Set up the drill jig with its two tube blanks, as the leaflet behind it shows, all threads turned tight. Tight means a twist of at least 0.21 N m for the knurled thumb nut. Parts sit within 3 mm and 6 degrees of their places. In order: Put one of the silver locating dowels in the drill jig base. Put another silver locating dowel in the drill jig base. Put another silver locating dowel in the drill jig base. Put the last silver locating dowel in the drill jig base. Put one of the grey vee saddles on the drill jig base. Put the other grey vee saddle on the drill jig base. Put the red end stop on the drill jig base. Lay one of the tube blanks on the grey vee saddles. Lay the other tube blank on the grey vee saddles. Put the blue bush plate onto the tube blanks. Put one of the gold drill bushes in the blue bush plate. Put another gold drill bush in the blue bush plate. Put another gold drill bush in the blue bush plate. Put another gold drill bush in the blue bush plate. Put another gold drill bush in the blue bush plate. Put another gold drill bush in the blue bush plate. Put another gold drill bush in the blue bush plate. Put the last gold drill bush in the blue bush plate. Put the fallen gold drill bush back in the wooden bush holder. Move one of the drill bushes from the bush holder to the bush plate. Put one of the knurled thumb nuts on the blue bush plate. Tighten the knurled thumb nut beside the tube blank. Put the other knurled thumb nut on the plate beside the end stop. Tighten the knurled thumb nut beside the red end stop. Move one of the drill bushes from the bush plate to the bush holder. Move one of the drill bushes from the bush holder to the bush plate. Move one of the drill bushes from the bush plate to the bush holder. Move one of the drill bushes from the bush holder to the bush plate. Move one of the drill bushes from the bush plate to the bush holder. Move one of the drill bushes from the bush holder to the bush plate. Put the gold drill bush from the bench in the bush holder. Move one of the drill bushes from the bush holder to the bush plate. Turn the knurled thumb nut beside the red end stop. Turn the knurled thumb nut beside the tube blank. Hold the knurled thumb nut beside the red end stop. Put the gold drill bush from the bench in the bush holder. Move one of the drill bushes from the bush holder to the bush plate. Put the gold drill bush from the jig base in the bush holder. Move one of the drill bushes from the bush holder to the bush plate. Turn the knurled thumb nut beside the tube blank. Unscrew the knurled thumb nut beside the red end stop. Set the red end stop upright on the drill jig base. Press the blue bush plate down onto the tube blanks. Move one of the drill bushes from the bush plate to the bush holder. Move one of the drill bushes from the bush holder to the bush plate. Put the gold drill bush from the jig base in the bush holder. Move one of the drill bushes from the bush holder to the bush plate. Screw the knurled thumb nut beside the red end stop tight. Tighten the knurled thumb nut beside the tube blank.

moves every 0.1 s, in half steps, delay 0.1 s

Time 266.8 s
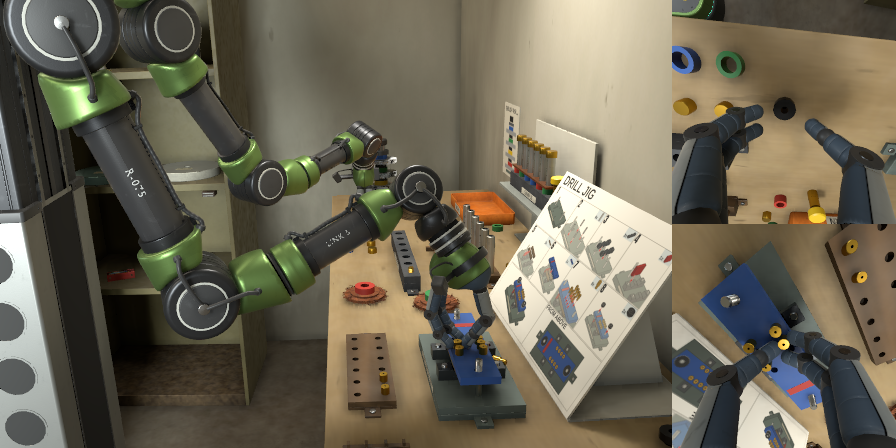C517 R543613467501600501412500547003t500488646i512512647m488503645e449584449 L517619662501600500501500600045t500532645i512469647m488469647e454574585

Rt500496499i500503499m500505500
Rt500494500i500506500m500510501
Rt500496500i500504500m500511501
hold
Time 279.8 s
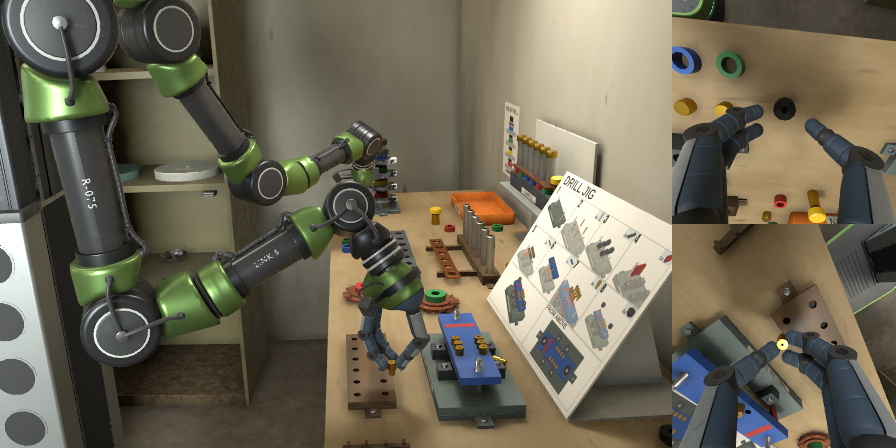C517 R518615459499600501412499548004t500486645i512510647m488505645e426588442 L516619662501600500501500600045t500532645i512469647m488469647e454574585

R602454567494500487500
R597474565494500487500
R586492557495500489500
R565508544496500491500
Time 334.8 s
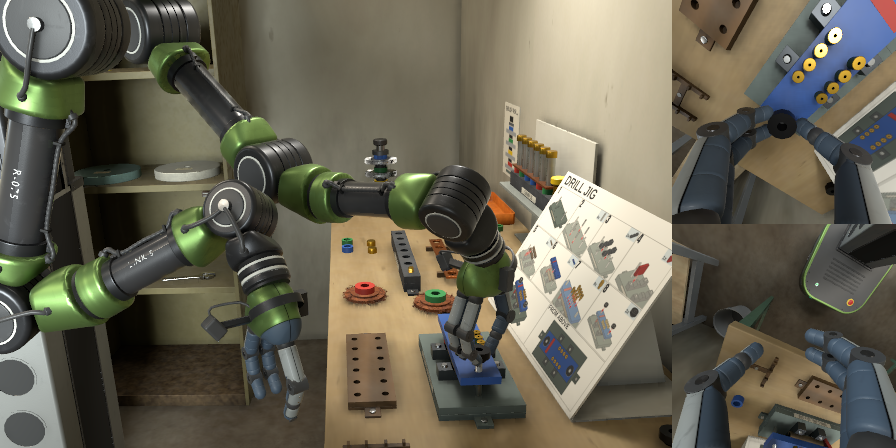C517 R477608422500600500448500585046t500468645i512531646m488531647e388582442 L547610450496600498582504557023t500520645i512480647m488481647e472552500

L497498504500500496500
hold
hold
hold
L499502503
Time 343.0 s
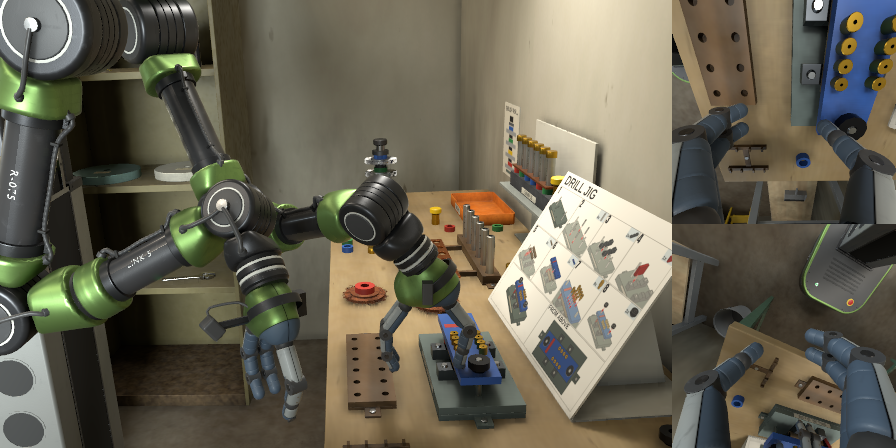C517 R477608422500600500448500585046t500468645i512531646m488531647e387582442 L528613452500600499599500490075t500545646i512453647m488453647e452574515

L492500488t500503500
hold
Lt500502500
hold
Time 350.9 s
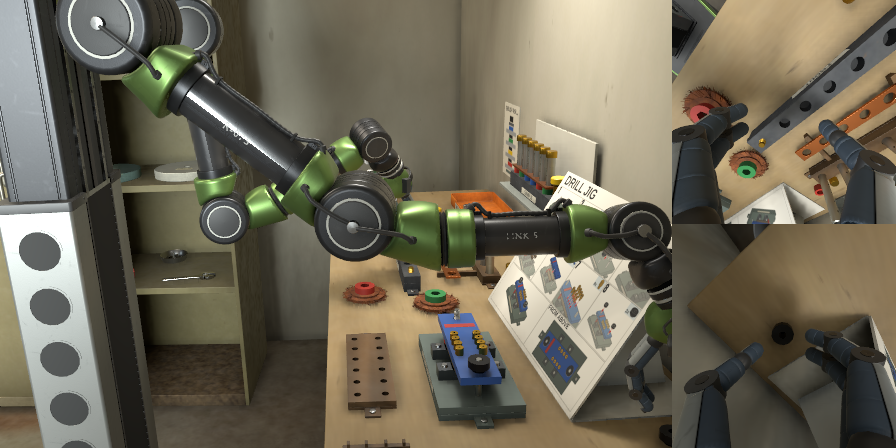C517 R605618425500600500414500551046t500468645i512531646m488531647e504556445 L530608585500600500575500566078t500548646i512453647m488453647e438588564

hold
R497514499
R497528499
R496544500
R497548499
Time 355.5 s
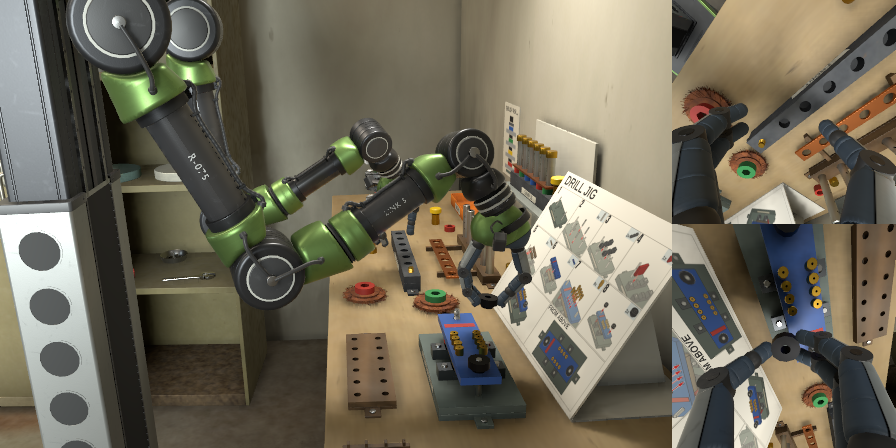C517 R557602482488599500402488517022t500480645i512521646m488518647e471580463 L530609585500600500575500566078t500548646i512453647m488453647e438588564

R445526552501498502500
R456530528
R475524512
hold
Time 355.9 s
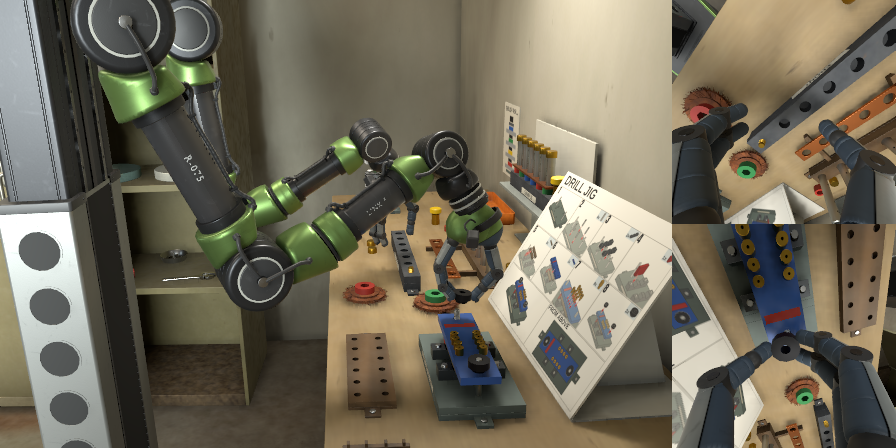C517 R549606491487599500402487515022t500480645i512521646m488518647e466582465 L530608585500600500575500566078t500548646i512453647m488453647e438588564

hold
hold
hold
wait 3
R498498496
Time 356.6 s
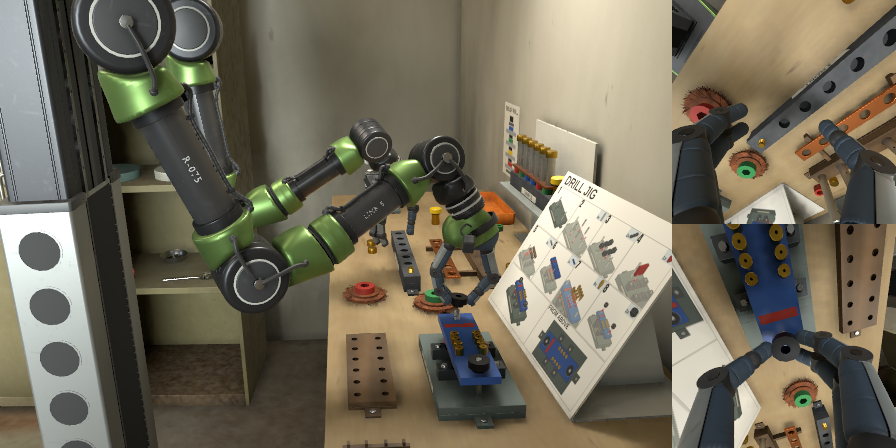C517 R548607492487599500402487515022t500480645i512521646m488518647e464582465 L530608585500600500575500566078t500548646i512453647m488453647e438588564

hold
hold
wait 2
R498506501503500501500
R498514501
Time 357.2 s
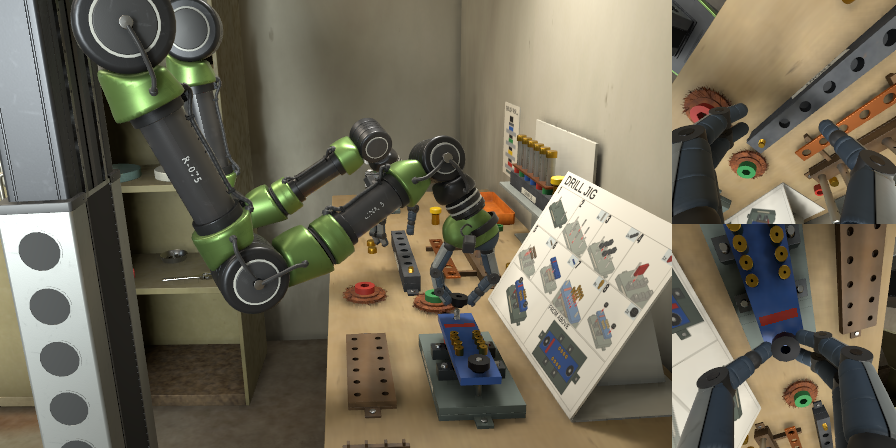C517 R548607492487599500402487515022t500480645i512521646m488518647e464582465 L530608585500600500575500566078t500548646i512453647m488453647e438588564

R496516500
R494510501502498499500
R493504499502498490500
R493502499500500482500
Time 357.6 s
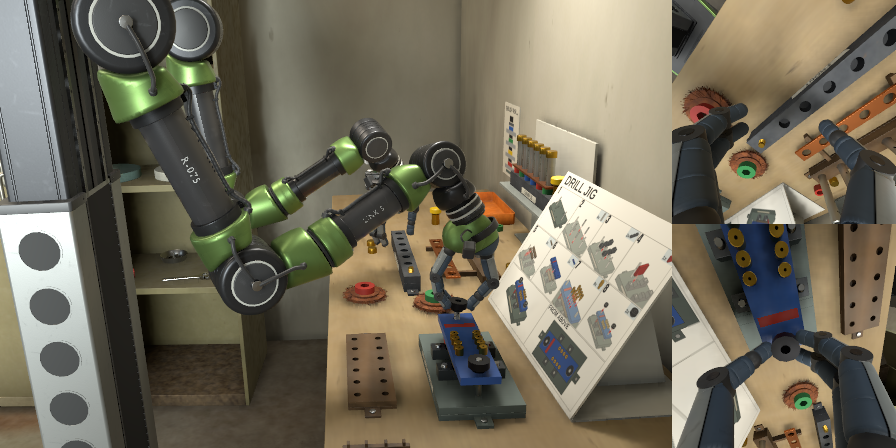C517 R548609492486599501402486515022t500480645i512521646m488518647e463582465 L530609585500600500575500566078t500548646i512453647m488453647e438588564

R493502499501500478500
R493500499501500478500
hold
R497500499500500491500
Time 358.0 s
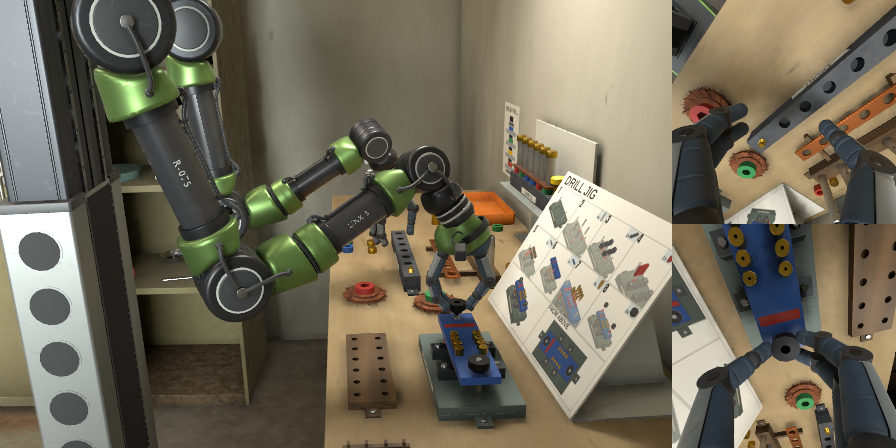C517 R548609492497600501401497514022t500480645i512521646m488518647e458584463 L530608585500600500575500566078t500548646i512453647m488453647e438588564

hold
hold
hold
hold
R497502499
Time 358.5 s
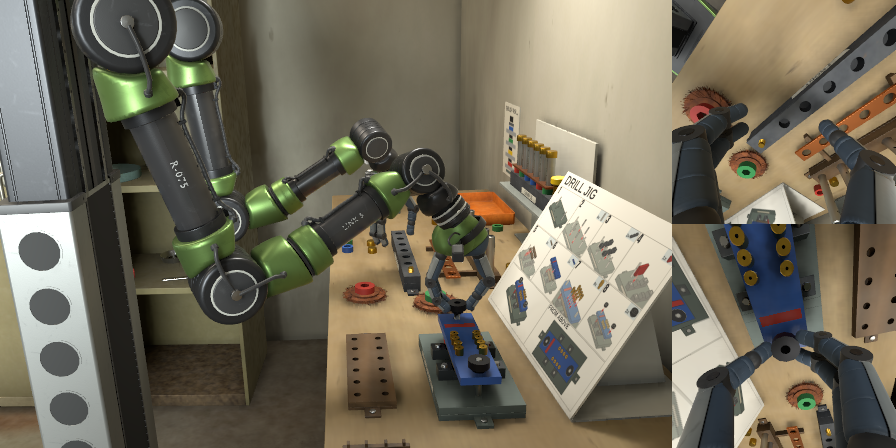C517 R548610492499600501401499514022t500480645i512521646m488518647e456585462 L530609585500600500575500566078t500548646i512453647m488453647e438588564

R497506499t500508497i500492497
R497510499
R497512499500504500500
R497510499500524500500
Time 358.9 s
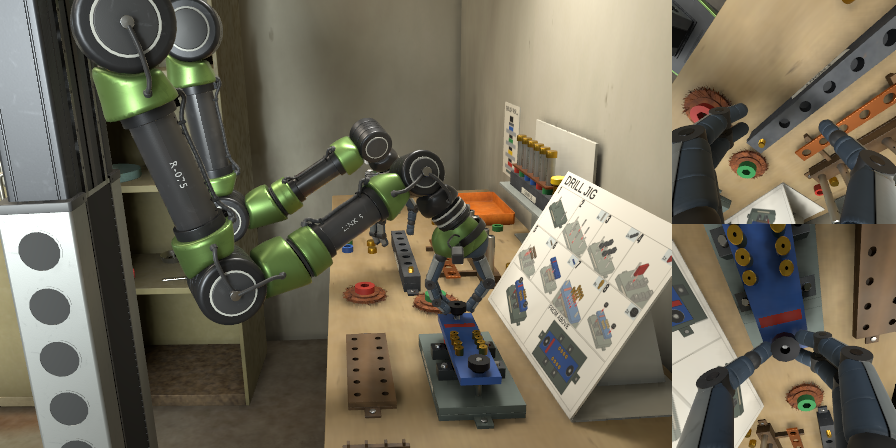C517 R548611492499600501401499514022t500480645i512520646m488518647e456585462 L530608585500600500575500566078t500548646i512453647m488453647e438588564

R497506499500546500500
R497502499500572500500
R498500496500588500500
R498498496499592498500
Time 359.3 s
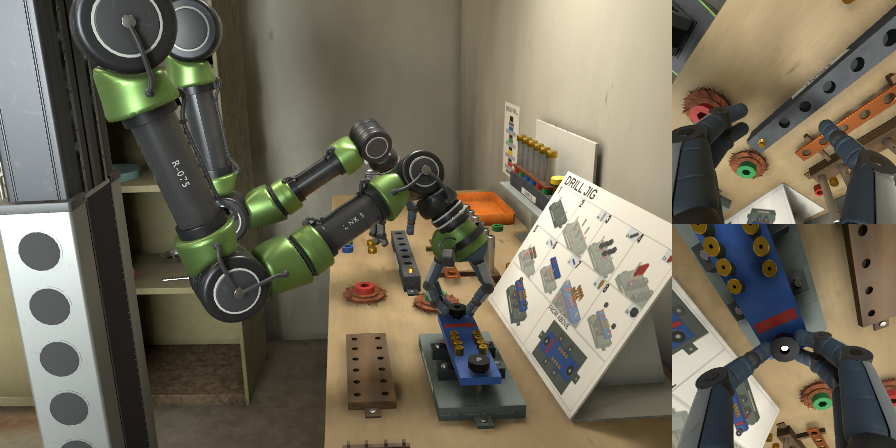C517 R547612492499600502407499538022t500479645i512520646m488518647e457585463 L530608585500600500575500566078t500548646i512453647m488453647e438588564

R498498496499584498500
R498498496499560498500
hold
hold
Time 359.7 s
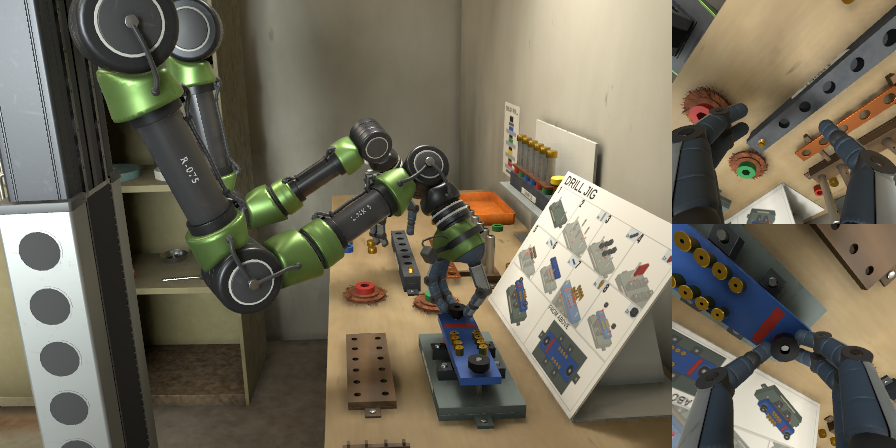C517 R547612492501600502431499572022t500480645i512520646m488518647e461583467 L530609585500600500575500566078t500548646i512453647m488453647e438588564

hold
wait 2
R496500500500500500500t500504499i500497499m500496499
R493500503t500501500i500499500m500499500
R492498506t500498500i500501500m500501500
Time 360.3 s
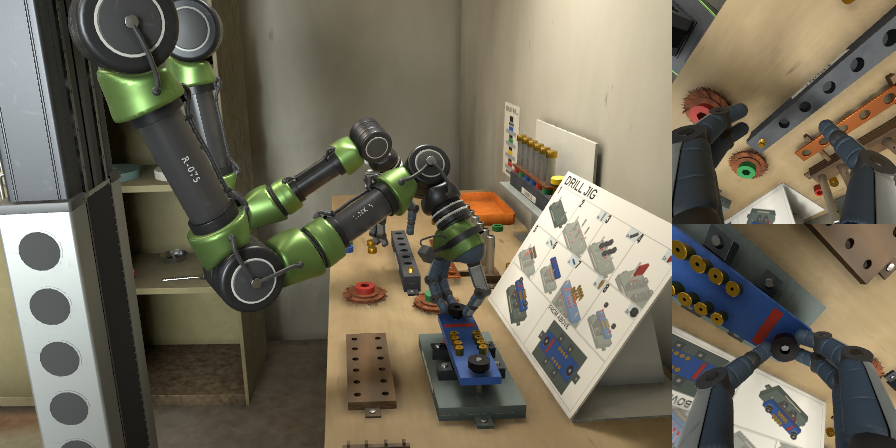C517 R547612492501600501433500575022t500480645i512520646m488518647e462583467 L530609585500600500575500566078t500548646i512453647m488453647e438588564

R490498507t500498500i500503500m500503500
R488500508t500497500i500505500m500505500
R488500508498500501500t500494500i500509501m500511500
R488500508t500484500i500516501m500518500
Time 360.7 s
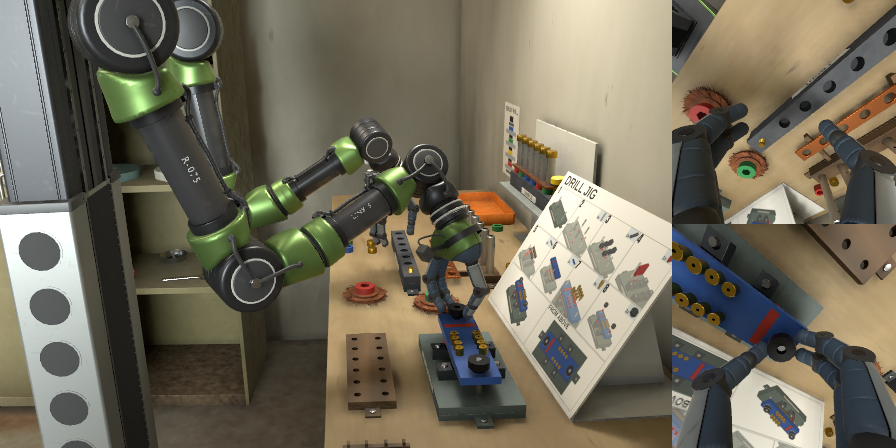C517 R547612492501600501434500575030t500474646i512523646m488520647e461583467 L530609585500600500575500566078t500548646i512453647m488453647e438588564

R489498510t500474499i500523501m500523500
R491498509i500517500m500519500
R491498509t500491499
R490498507
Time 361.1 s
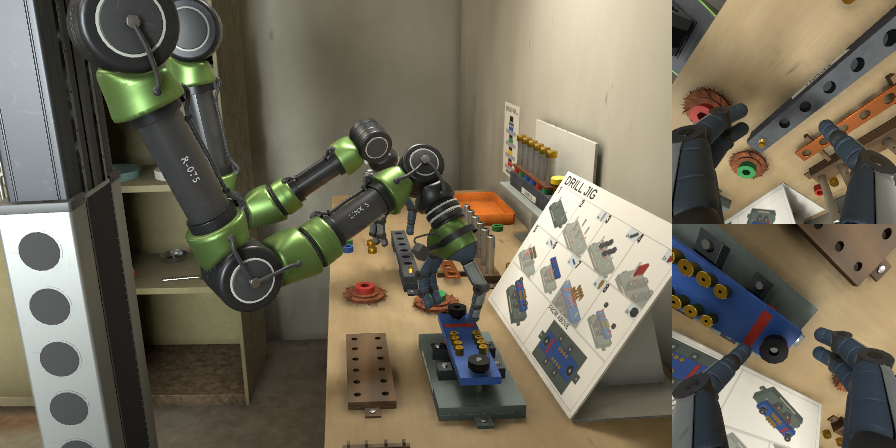C517 R545612494500600500434500575075t500451645i512544647m488543647e461583468 L530608585500600500575500566078t500548646i512453647m488453647e438588564

R490498507t500503501i500502500
R490498507
R490498507
R487498510
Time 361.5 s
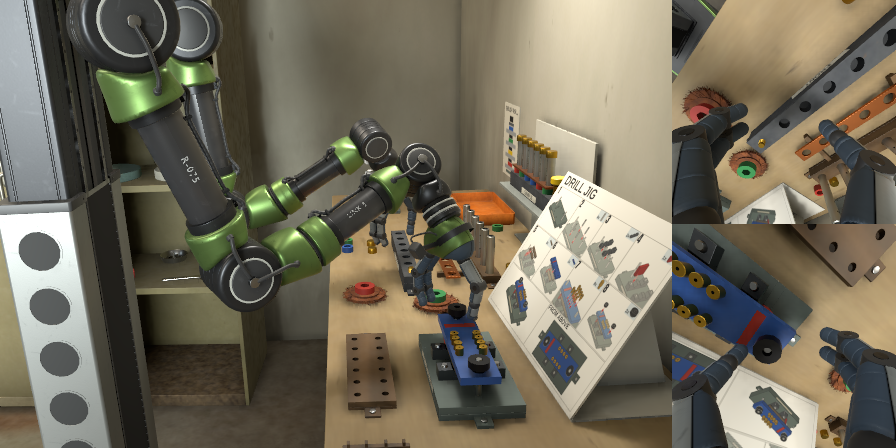C517 R544612495500600500434500575079t500451646i512547647m488547647e460583468 L530609585500600500575500566078t500548646i512453647m488453647e438588564

R483498510
R469500506
R455500499
R446500508
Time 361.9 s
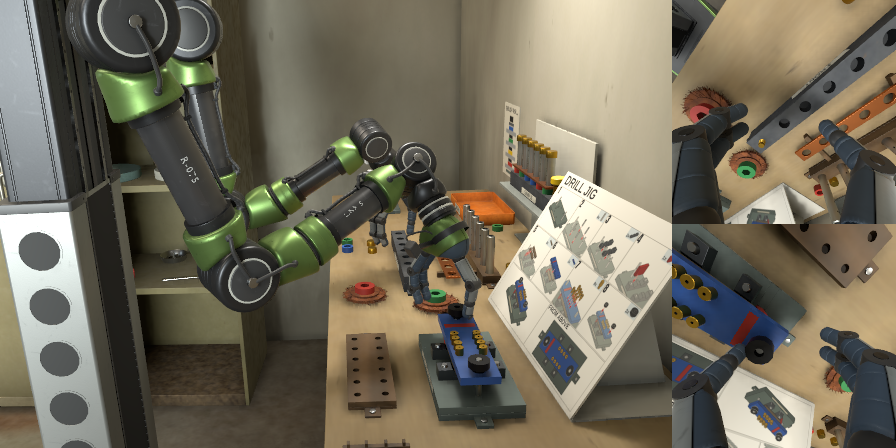C517 R542612497501600500433500575080t500450646i512547647m488547647e459583468 L530609585500600500575500566078t500548646i512453647m488453647e438588564

R446500526t500505500
R466500545t500507500
R490500558t500510500
R522498556t500511500
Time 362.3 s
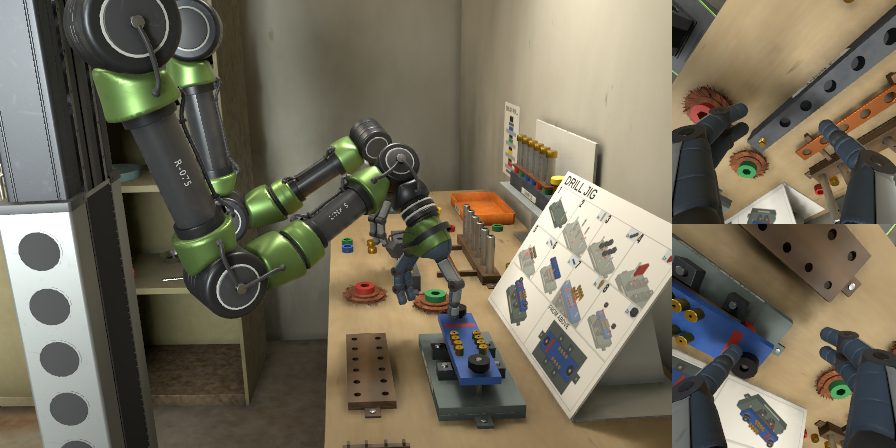C517 R535612498500600500434500575086t500444645i512547647m488547647e455585467 L530608584500600500575500566078t500548646i512453647m488453647e438588564

R550498545t500509500
R561500513
R552500480t500498500
R529500453500498500500t500495501
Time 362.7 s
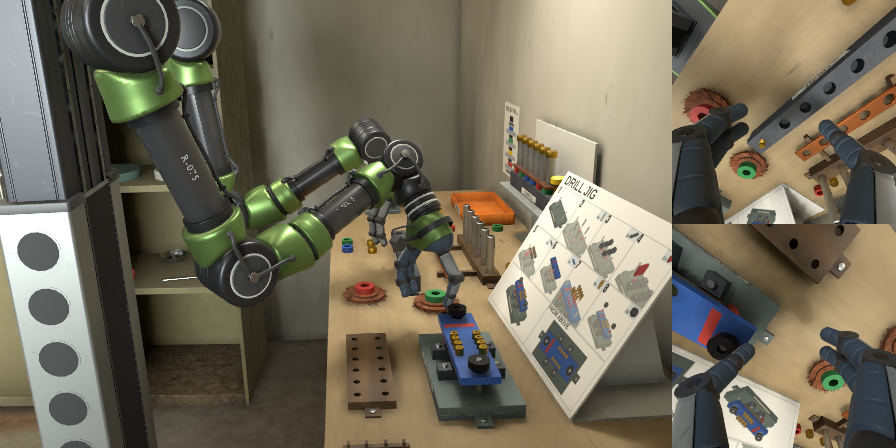C517 R539612506500600500434500575071t500459645i512547647m488547647e460582472 L530609585500600500575500566078t500548646i512453647m488453647e438588564

R502498439t500492501
R473500442t500489500
R450502451t500484500
R435502466t500480500
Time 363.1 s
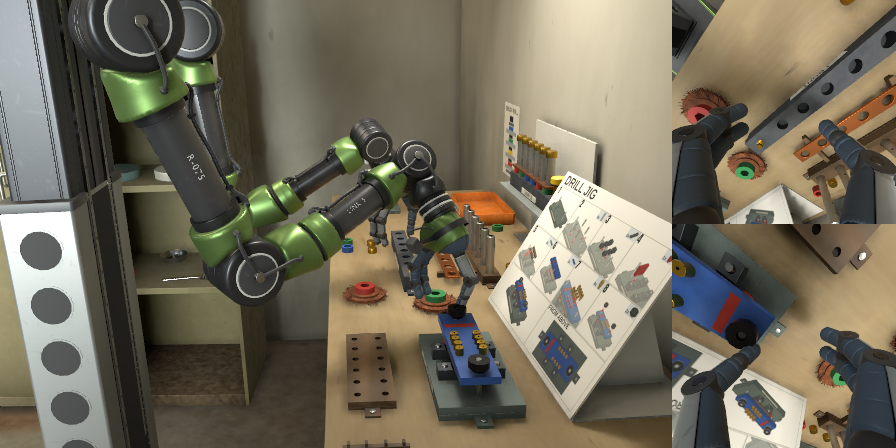C517 R544612503501600502431500573065t500465645i512547647m488547647e461583470 L531609586500600499575500566078t500548646i512453647m488453647e438588564

R427502481t500479499
R492494488502500499500t500486499i500495500m500495500 B500500500
R500494480t500490498
R517494481
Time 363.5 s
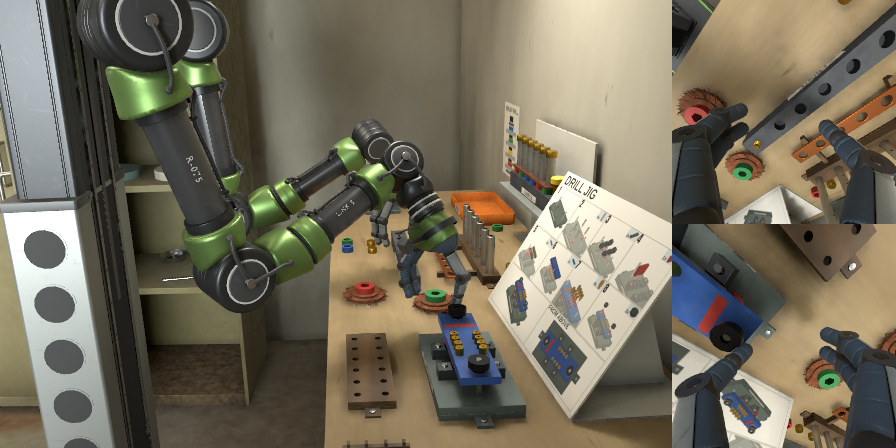C517 R539612505501600503427499568070t500459646i512547647m488547647e456584468 L531609587500600499575500566078t500548646i512453647m488453647e438588564

Rt500481499
Rt500479499
Rt500476499
Rt500475499
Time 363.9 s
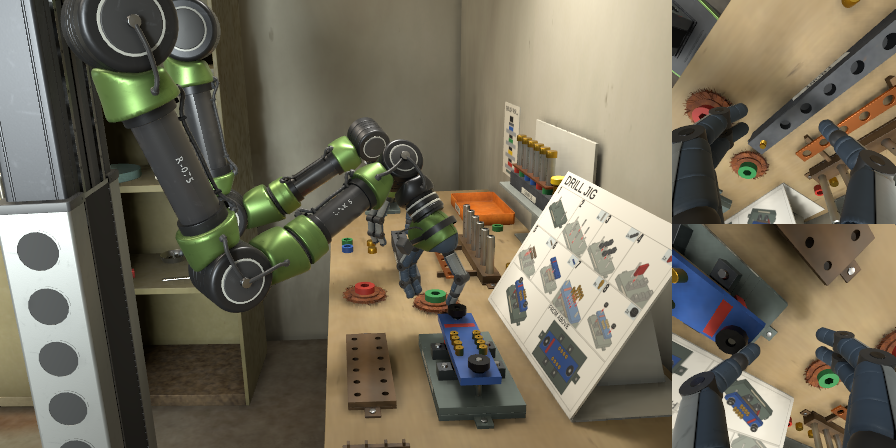C517 R540611504502600504427499568061t500464645i512543647m488543647e457584469 L530608586500600500575500566078t500548646i512453647m488453647e438588564

Rt500476499
Rt500480498
Rt500487498
Rt500496499
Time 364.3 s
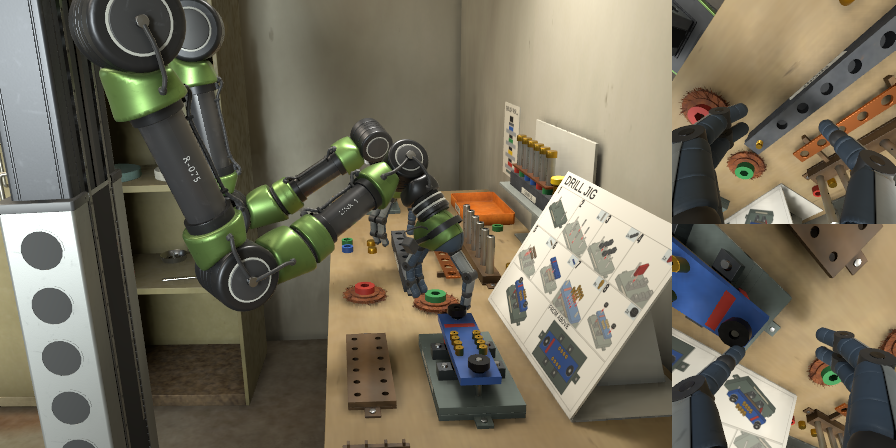C517 R542611504503600504427499569082t500444645i512543647m488543647e458584469 L531609586500600500575500566078t500548646i512453647m488453647e438588564

Rt500504501
Rt500509502
Rt500513502
Rt500516502
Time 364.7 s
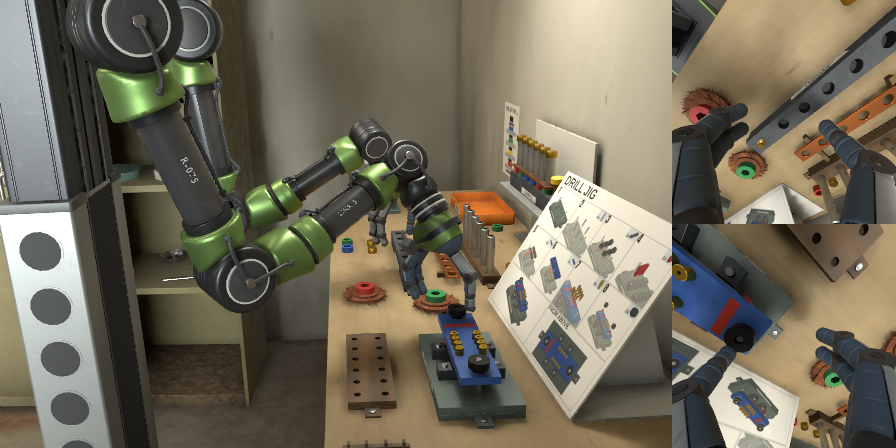C517 R541611502503600504428500569088t500438644i512543647m488543647e458584469 L530609586500600500575500566078t500548646i512453647m488453647e438588564

Rt500518502
Rt500520501
Rt500521501
Rt500522500
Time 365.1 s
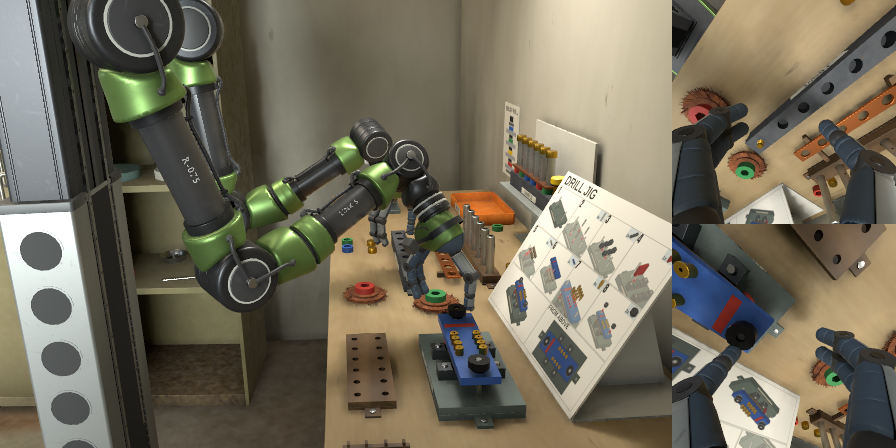C517 R542611502503600503428500569082t500444645i512543647m488543647e458584469 L530609586500600500575500566078t500548646i512453647m488453647e438588564

Rt500521500
Rt500519499
hold
Rt500504500
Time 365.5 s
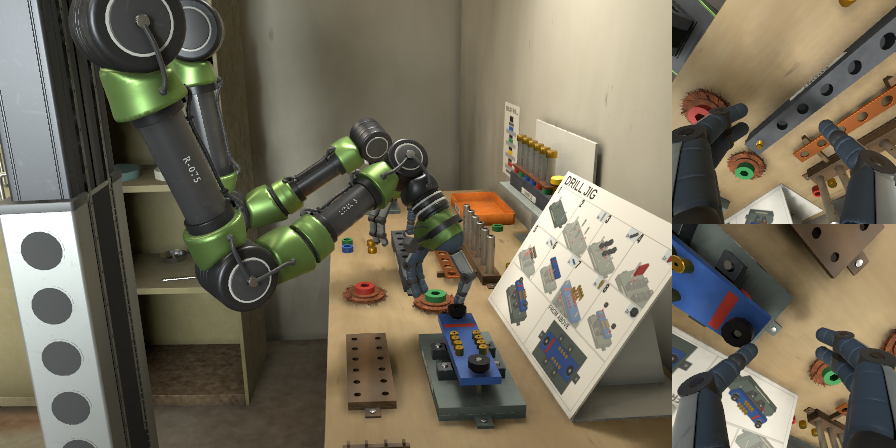C517 R542611504503600503427500569061t500464645i512543647m488543647e458584469 L530609586500600500575500566078t500548646i512453647m488453647e438588565

Rt500499500
Rt500494501
Rt500491501
Rt500488501
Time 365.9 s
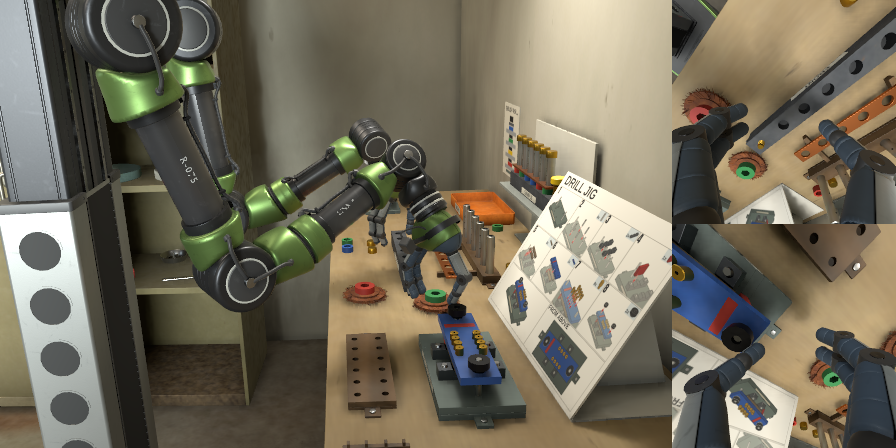C517 R541611503503600503428500570055t500470644i512543647m488543647e458584469 L530609586500600500575500566078t500548646i512453647m488453647e438588565

Rt500486501
Rt500485501
Rt500483501
Rt500482501
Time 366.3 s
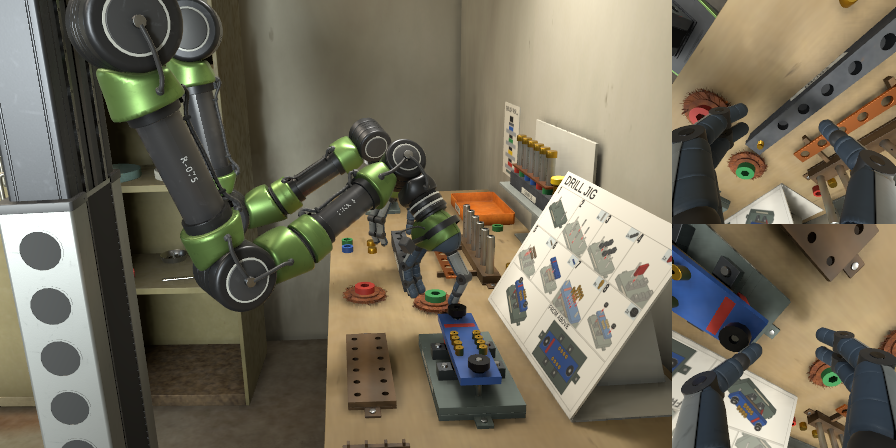C517 R541611503503600504428499570059t500467645i512543647m488543647e458584469 L530609586500600500575500566078t500548646i512453647m488453647e438588565

Rt500481500
Rt500480500
Rt500479499
Rt500479499
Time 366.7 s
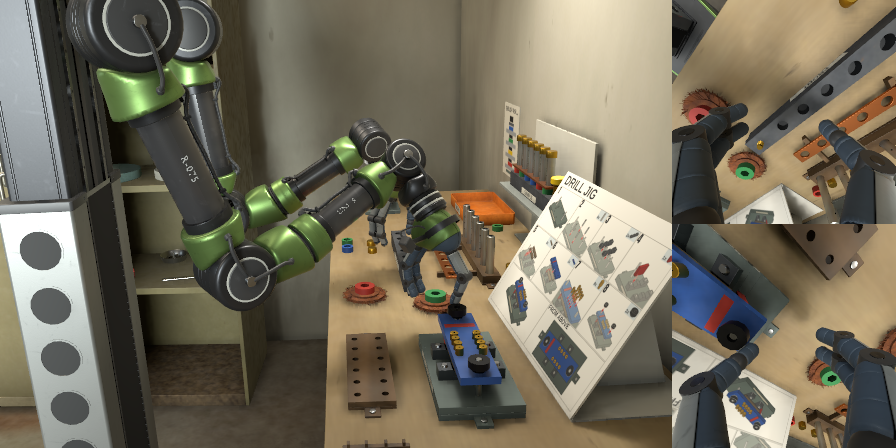C517 R541611504503600504428499569063t500463645i512543647m488543647e458583469 L530609586500600500575500566078t500548646i512453647m488453647e438588565

Rt500479498
hold
Rt500484498
hold
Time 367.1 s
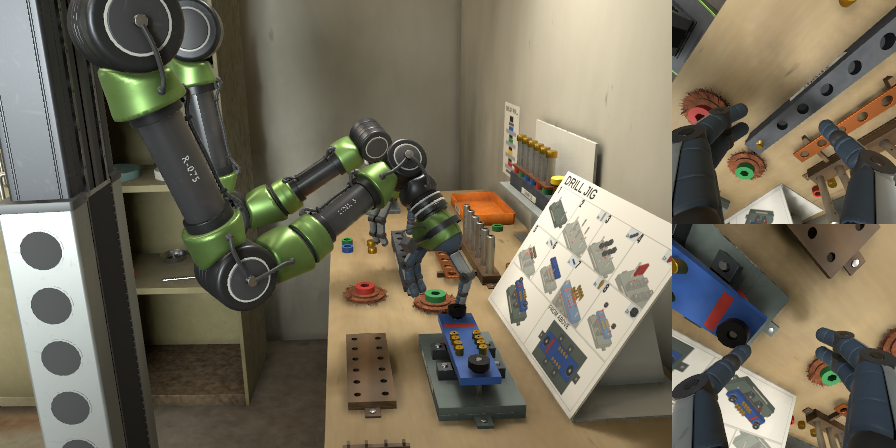C517 R541611504503600504427499569073t500453645i512543647m488543647e458584469 L530609586500600500575500566078t500548646i512453647m488453647e438588565

Rt500492499
Rt500499500
Rt500505501
Rt500510502
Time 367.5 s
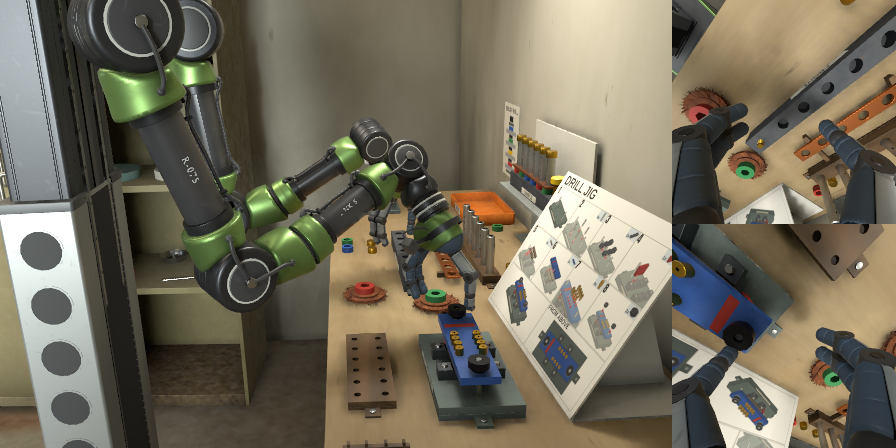C517 R542611503503600504428499569086t500440644i512543647m488543647e458584469 L530609586500600500575500566078t500548646i512453647m488453647e438588564

Rt500513502
Rt500516502
Rt500518502
Rt500520501
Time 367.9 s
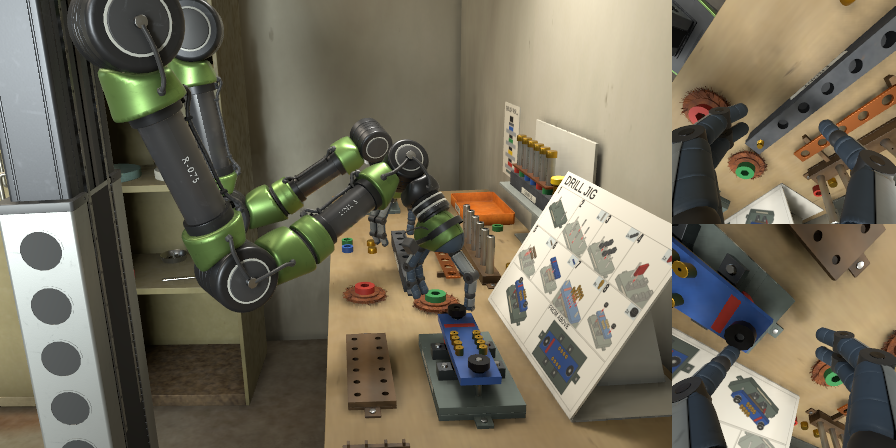C517 R542611503503600503428500569084t500442645i512543647m488543647e458584469 L530609586500600500575500566078t500548646i512453647m488453647e438588564

Rt500521500
Rt500520500
Rt500517499
hold
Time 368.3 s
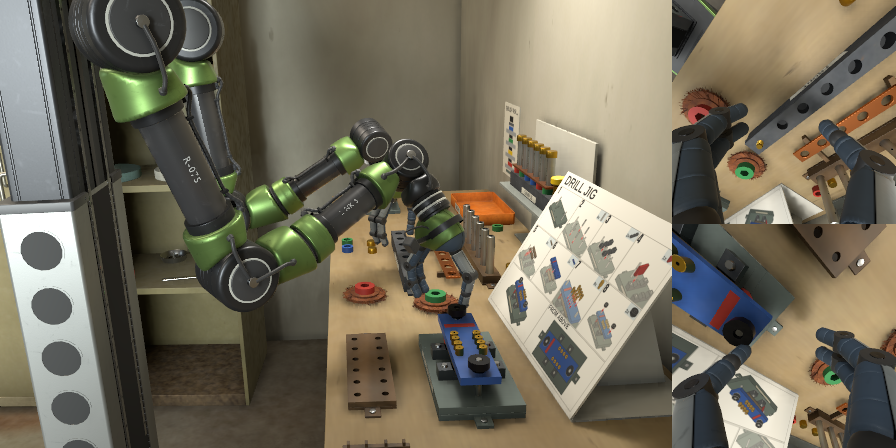C517 R542611503503600504427500569068t500458646i512543647m488543647e458583469 L530609586500600500575500566078t500548646i512453647m488453647e438588565

hold
Rt500499500
Rt500495501
Rt500492501
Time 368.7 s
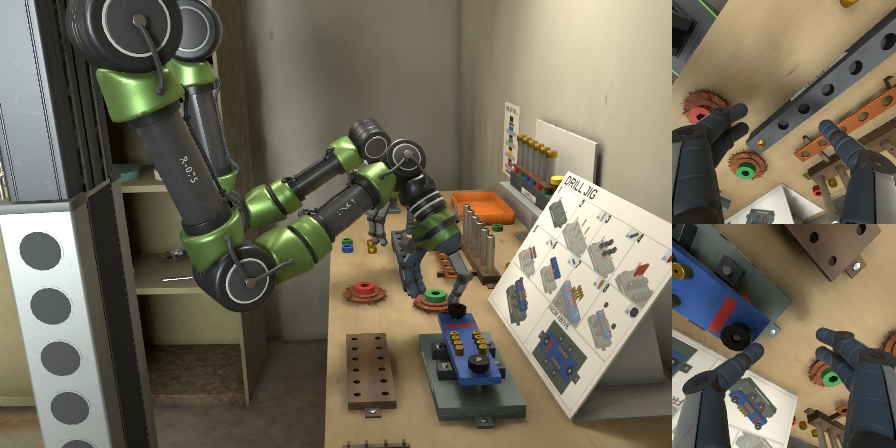C517 R541611503503600504428500569056t500469644i512543647m488543647e458584469 L530608586500600500575500566078t500548646i512453647m488453647e438588565

Rt500489501
Rt500487501
Rt500485501
Rt500483501
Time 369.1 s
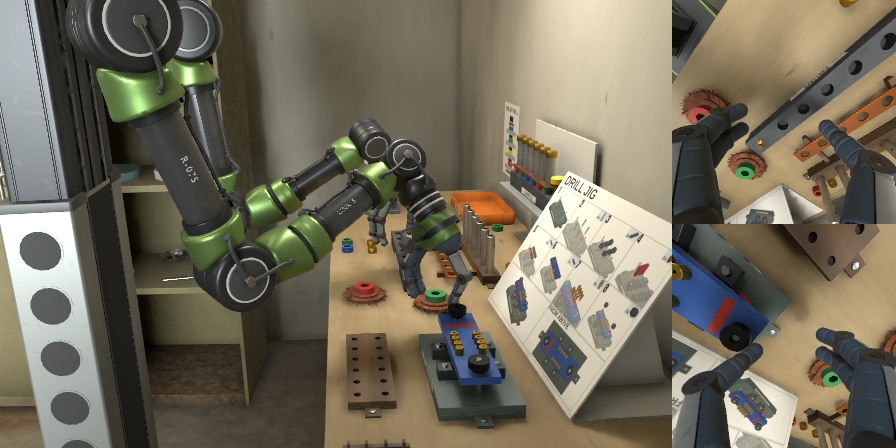C517 R541611503503600503428500570058t500468644i512543647m488543647e458584469 L530609586500600500575500566078t500548646i512453647m488453647e438588565

Rt500482501
Rt500481501
Rt500480500
Rt500480499
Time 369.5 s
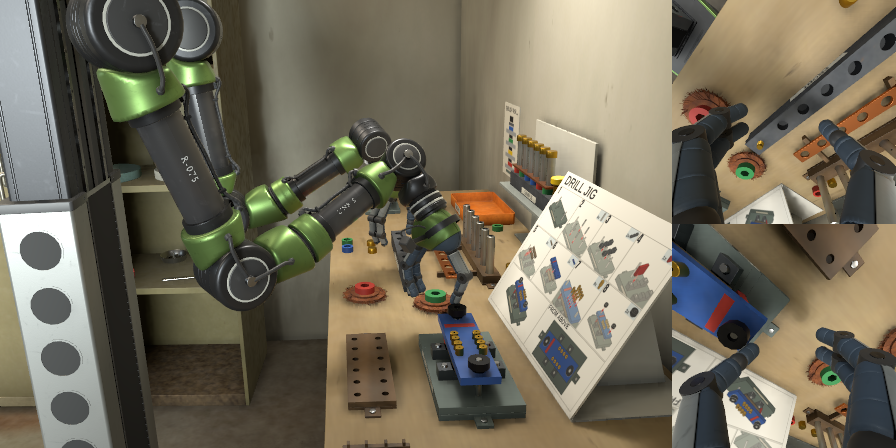C517 R541611504503600504428500569062t500464645i512543647m488543647e458583469 L530609586500600500575500566078t500548646i512453647m488453647e438588565

Rt500482499
Rt500485499
Rt500490499
Rt500497499
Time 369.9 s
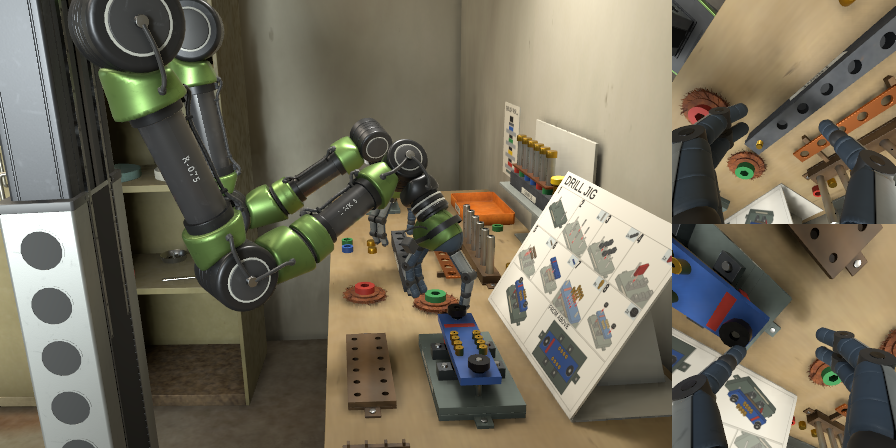C517 R542611504503600504427500569079t500446645i512543647m488543647e458584469 L530609586500600500575500566078t500548646i512453647m488453647e438588565

Rt500503500
Rt500508500
Rt500512501
Rt500514501
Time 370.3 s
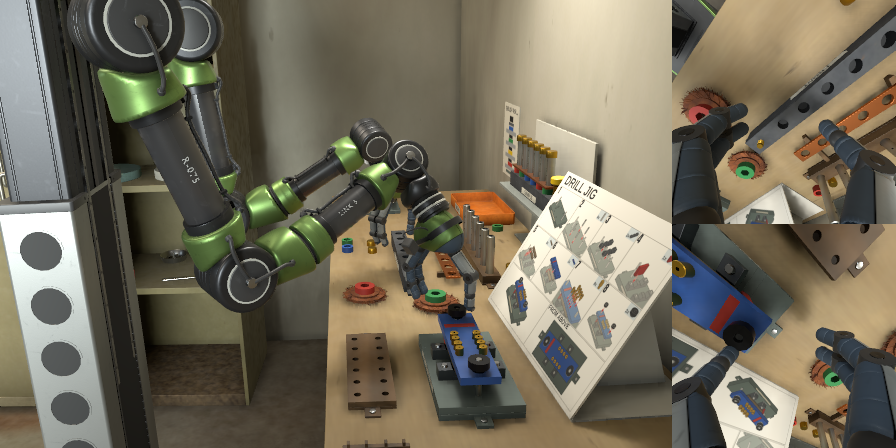C517 R542611503503600504428499569085t500441644i512543647m488543647e458584469 L530609586500600500575500566078t500548646i512453647m488453647e438588564

Rt500517501
Rt500519501
Rt500520500
Rt500519500
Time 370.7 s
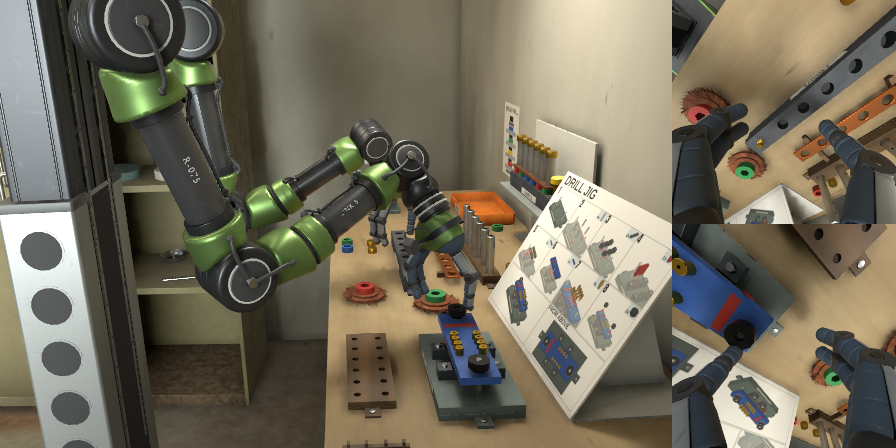C517 R542611503503600504427500569079t500446645i512543647m488543647e458584469 L531609586500600500575500566078t500548646i512453647m488453647e438588564

Rt500517499
hold
hold
Rt500499501
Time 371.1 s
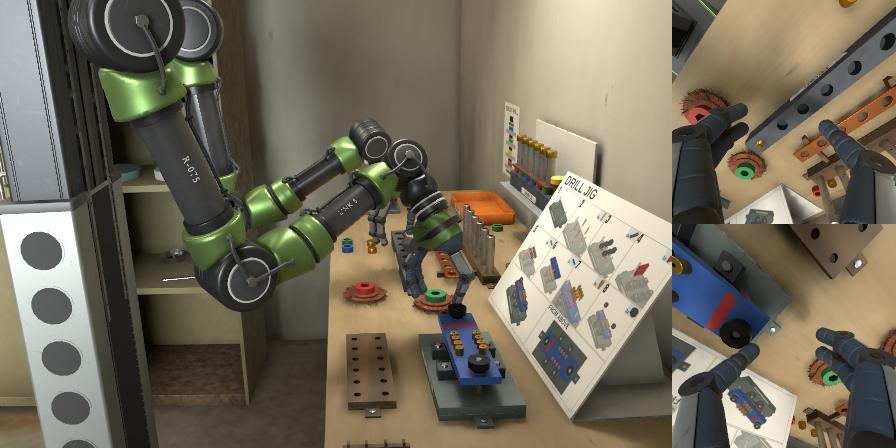C517 R541611504503600504427500569060t500466644i512543647m488543647e458584469 L530609586500600500575500566078t500548646i512453647m488453647e438588565

Rt500495501
Rt500491502
Rt500488501
Rt500486501
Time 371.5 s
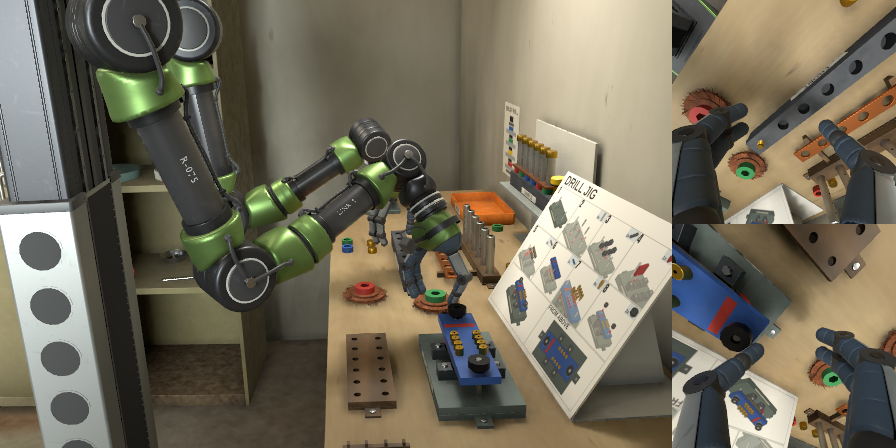C517 R541611503503600504428500569057t500469644i512543647m488543647e458584469 L530609586500600500575500566078t500548646i512453647m488453647e438588565

Rt500484501
Rt500483501
Rt500482501
Rt500481500
